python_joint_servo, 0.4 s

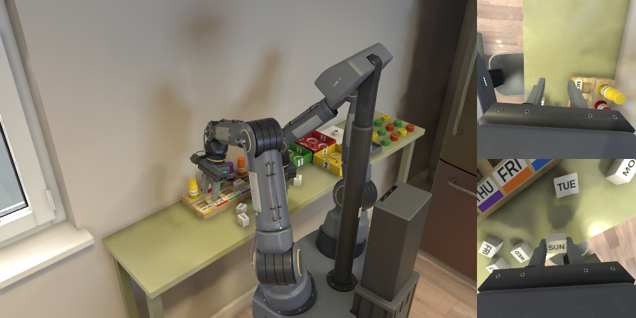R joints 7 17 17 123 -34 49 67, 356 -192 54, 0 0 -100, -55 -83 0, 35. L joints -56 38 -36 89 -10 71 108, 452 71 154, 3 23 -97, 99 -16 0, 42. Torso joints 491. Camera -459 908 1053, 58 -62 -53, -74 -67 -2
right.servo_j([0.121, 0.298, 0.302, 2.150, -0.586, 0.863, 1.178])
right.gripper.move(0.035)
left.servo_j([-0.978, 0.662, -0.637, 1.555, -0.180, 1.243, 1.889])
left.gripper.move(0.042)
torso.move(0.491)

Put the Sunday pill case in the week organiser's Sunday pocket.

right.servo_j([0.270, 0.355, 0.295, 1.876, -0.547, 1.002, 0.695])
right.gripper.move(0.032)
left.servo_j([-1.046, 0.739, -0.538, 1.606, -0.038, 1.122, 2.014])
left.gripper.move(0.051)
